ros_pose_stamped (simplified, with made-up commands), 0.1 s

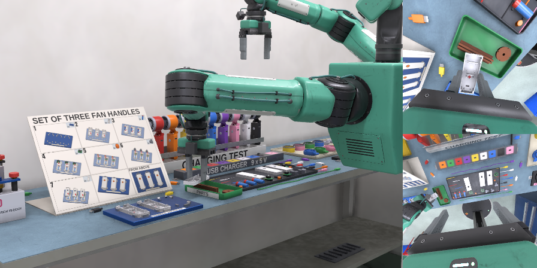R 536 35 1236, 0 0 -100, 0 -100 0, 110. L 490 354 864, -1 0 -100, -94 -35 1, 37. Base. Camera -766 1495 1255, 73 -67 -15, -68 -73 0
right_pose: {position: {x: 0.5359, y: 0.0354, z: 1.2358}, orientation: {x: 1.000, y: 0.000, z: -0.001, w: 0.001}}
right_gripper: {position: 0.1100}
left_pose: {position: {x: 0.4895, y: 0.3544, z: 0.8638}, orientation: {x: 0.822, y: -0.569, z: -0.004, w: 0.001}}
left_gripper: {position: 0.0371}
base: {forward: 0.0000, left: 0.0000, turn_left: 0.000}

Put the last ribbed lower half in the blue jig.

right_pose: {position: {x: 0.5357, y: 0.0356, z: 1.2356}, orientation: {x: 1.000, y: 0.000, z: -0.001, w: 0.001}}
left_pose: {position: {x: 0.4809, y: 0.3832, z: 0.8636}, orientation: {x: 0.899, y: -0.438, z: -0.004, w: 0.002}}
left_gripper: {position: 0.0332}
base: {forward: 0.0001, left: 0.0001, turn_left: 0.000}
